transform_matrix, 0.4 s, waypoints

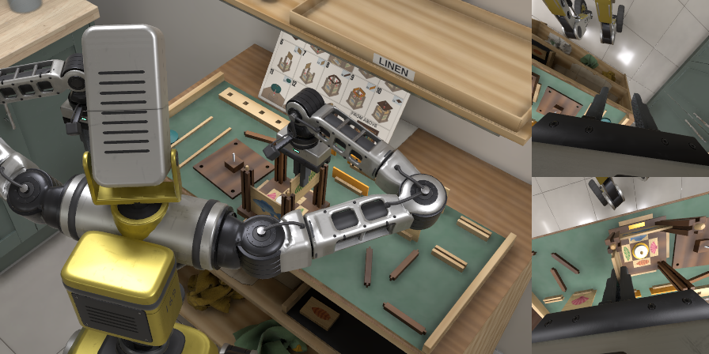R 340 -227 174, 0 0 -100, 42 91 0, 3. L 278 222 211, 0 0 -100, 10 100 0, 42. Base. Camera -637 -422 1235, 66 19 -73, 27 -96 0
right matrix: -0.907 0.421 0.003 0.340 0.421 0.907 -0.001 -0.227 -0.003 0.000 -1.000 0.174; gripper: 0.003
left matrix: -0.995 0.096 -0.003 0.278 0.096 0.995 0.001 0.222 0.003 0.001 -1.000 0.211; gripper: 0.042
base: 0.000 0.000 0.000

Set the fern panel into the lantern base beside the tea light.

right matrix: -0.908 0.418 0.019 0.339 0.418 0.908 -0.007 -0.227 -0.020 0.002 -1.000 0.106; gripper: 0.000
left matrix: -0.995 0.096 -0.004 0.278 0.096 0.995 0.001 0.222 0.004 0.001 -1.000 0.211
